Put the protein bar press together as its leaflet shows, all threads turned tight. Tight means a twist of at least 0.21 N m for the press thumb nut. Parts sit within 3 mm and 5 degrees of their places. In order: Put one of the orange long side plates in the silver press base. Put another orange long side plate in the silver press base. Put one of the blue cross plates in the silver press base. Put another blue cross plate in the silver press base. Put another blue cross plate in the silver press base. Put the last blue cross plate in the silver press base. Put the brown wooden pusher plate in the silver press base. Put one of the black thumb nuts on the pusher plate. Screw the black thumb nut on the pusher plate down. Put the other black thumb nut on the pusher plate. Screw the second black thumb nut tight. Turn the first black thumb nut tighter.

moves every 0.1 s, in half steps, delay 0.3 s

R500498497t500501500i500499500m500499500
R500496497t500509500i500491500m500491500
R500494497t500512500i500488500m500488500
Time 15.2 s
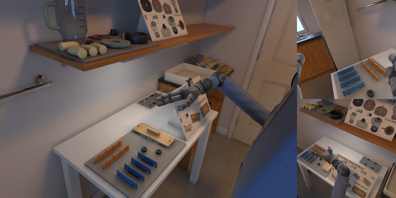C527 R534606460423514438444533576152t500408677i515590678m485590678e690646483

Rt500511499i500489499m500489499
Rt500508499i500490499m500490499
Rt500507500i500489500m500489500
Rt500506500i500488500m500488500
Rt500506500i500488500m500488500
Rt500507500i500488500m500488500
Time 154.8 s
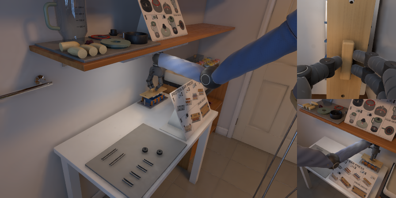C527 R521648597498600502420497559016t500481676i515520678m485519678e587578486

hold
hold
R503494498
R505492497
hold
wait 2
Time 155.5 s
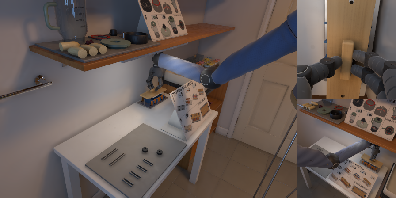C527 R521649597498600503420497559016t500481676i515520678m485519678e587579485

R501496497
R501498497499500498500
R501500497
R502502499
R501506497
R501510497
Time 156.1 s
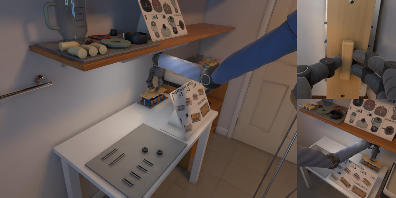C527 R521650597499600502420498559016t500481676i515520678m485519678e587578486

R501510497
R503506496
R503502496
R504500495
R505498497
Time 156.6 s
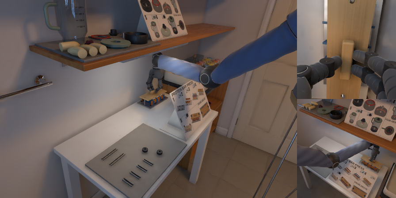C527 R521653597499600502419498559016t500481676i515520678m485519678e586578485

R504496500
R503496501
R500496500
R499496498
R500496496
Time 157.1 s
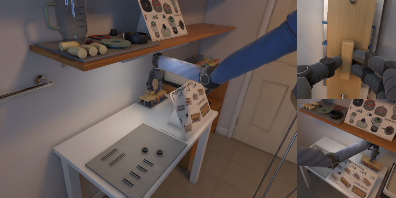C527 R521654597498600502419498559016t500481676i515520677m485519678e586578485

R503498496
R503500498
R503500498
R503500496
hold
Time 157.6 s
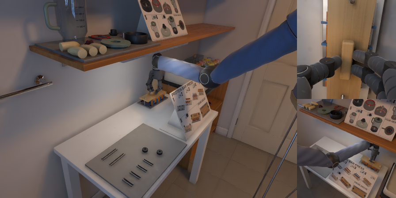C527 R521655597499600502419498559016t500481676i515520678m485519678e586578485

hold
Rt500513495i500489496m500486494
R503496498t500505499i500496499m500495499
R503494498t500499500i500501500m500501500
Rt500498500i500502500m500502500
R503494496t500497500i500503500m500503500
R503488496t500496500i500504500m500504500
R503474496t500487500i500512500m500512500
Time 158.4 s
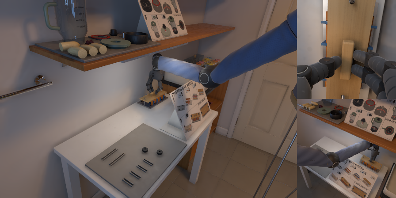C527 R521656597499600502419498559020t500479677i515522678m485521678e586577485

R500458496t500480500i500519500m500519500
R493446483507502505500t500481500i500518500m500519500
R482444464516502512500
R468458435523500521500
R456470413529498527500e501580375
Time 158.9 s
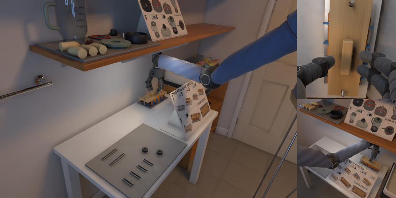C527 R520648596497600504420495560056t500460677i515539678m485538678e588580484

R453478391530498529500t500499500
R452478382527500528500e507576340
R458482377523494524500e520564351
R463486372519484517500e520550363
R466488370517474509500e520538384
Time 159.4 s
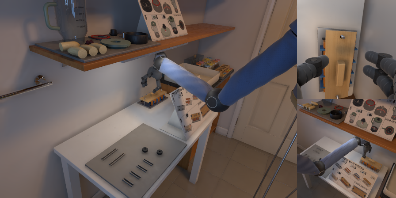C527 R509640575475593527424464554067t500455677i515544678m485544678e592601451

R470492368515466503500e527532400
R476496367514460497500e539528418
R482498366512458493500e545524433
R486500365510456490500e550522442
R492500367510456490500e551520451
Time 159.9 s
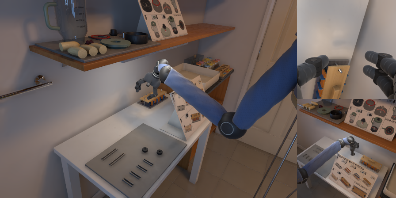C527 R500637542462587532417453529067t500455677i515544678m485544678e601612422

R498502366508456489500e552518457
R502506364504458486500e549514465
R505508366500462484500
R509510369497466483500
R514512370491476480500
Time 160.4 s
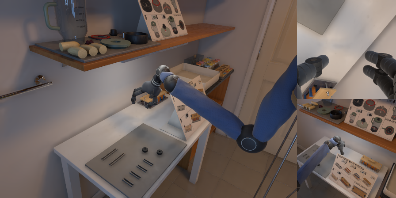C527 R497638507460588525408461491067t500455677i515544678m485544678e619618412

R516512369485488477500
R522518371480496472500
R523524373480498468500e499496535
R526538378482498464500
R530552389485500465500
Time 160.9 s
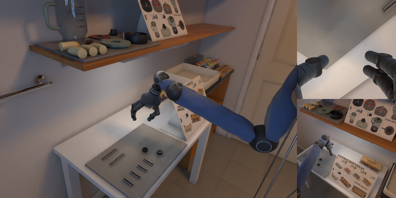C527 R501642473474596512405477478067t500455677i515544678m485544678e631620419

R525564417487500473500
R515566448490500483500
R507552475495500491500
R504532491
R502514499
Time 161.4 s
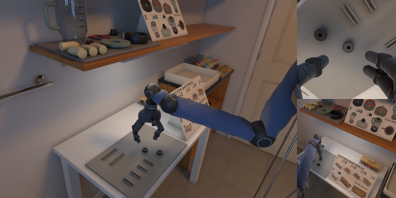C527 R508656449499600501402499479067t500455677i515544678m485544678e631619423

hold
R501498497
hold
hold
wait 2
R499498498
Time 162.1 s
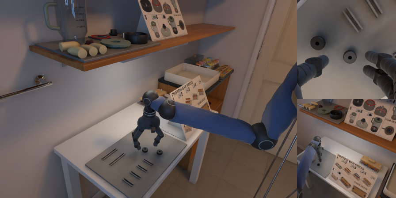C527 R508661448500600500402500479067t500455677i515544678m485544678e631619421

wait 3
R498508497t500508500i500492500m500492500
R494520497t500512500i500488500m500488500
R495528496t500512500i500488500m500488500
R499526498501500502500t500513500i500488500m500487500
R502520499t500513500i500488500m500487500
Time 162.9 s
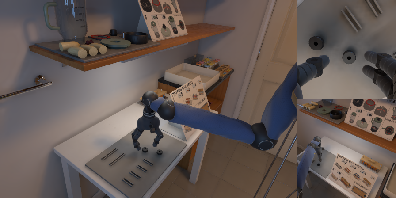C527 R507664448500600500402500479055t500461677i515538678m485538678e630619420

R502512499t500513500i500488500m500487500
R502506499t500506500i500489500m500493500
Rt500505500i500494500m500494500
Rt500502499i500499499m500498499
Rt500508497i500497498m500494498
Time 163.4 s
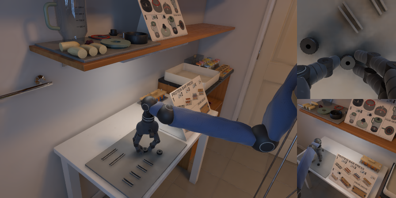C527 R507669448500600500402500479021t500478677i515521678m485522679e631620418

Rt500513495i500493497m500490496
R501496497t500515494i500490496m500488495
R501484497m500488496
R501470497
R502460499i500491497
R502458499
R501472497
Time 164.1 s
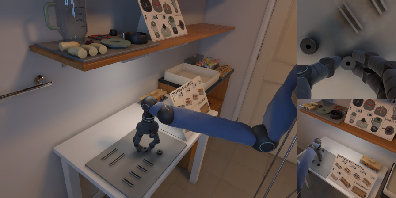C527 R507667448500600500402500479018t500480676i515520677m485521678e631620419

hold
hold
hold
R499480503502500503500
R499460510505500509500
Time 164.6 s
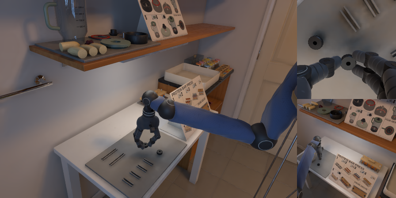C527 R507661448500600500402500479018t500480676i515520677m485521678e630619420

R494442531514500522500
R487434551525500536500
R484428573535496547500
R480426587543490547500
R478430595545484539500
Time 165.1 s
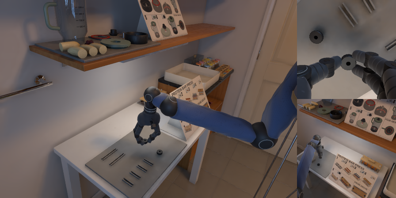C527 R505653453489599507403491479018t500480676i515520677m485521678e637619426

R476438601546478529500e553464619
R475448606544474517500e531462609
R473454611543472503500e515460601
R473464616541470491500e499464581
R475474619537470484500
